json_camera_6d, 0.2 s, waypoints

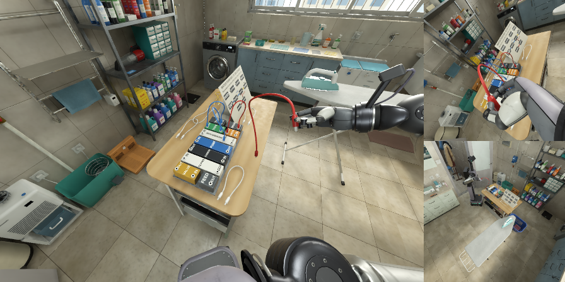R 204 -52 361, -97 22 14, 7 -32 94, 2, tips 15 28 91, 15 49 92, 5 38 52, -9 36 47. Base. Head -18 48. Camera 1464, 0 -67 -74
{"arm": {"position": [0.204, -0.052, 0.361], "rotation": [-0.251, -0.922, -0.296, 0.066, -0.322, 0.945], "gripper": 0.002, "thumb": [0.015, 0.028, 0.091], "index": [0.015, 0.049, 0.092], "middle": [0.005, 0.038, 0.052], "ring": [-0.009, 0.036, 0.047]}, "base": [0.000, 0.000, 0.000], "head": [-0.314, 0.836]}

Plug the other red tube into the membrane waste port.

{"arm": {"position": [0.196, -0.091, 0.398], "rotation": [-0.184, -0.940, -0.288, 0.129, -0.313, 0.941], "gripper": 0.000, "thumb": [0.016, 0.044, 0.082], "index": [0.019, 0.032, 0.079], "middle": [0.005, 0.038, 0.052], "ring": [-0.009, 0.036, 0.048]}, "base": [0.000, 0.000, 0.000], "head": [-0.316, 0.836]}
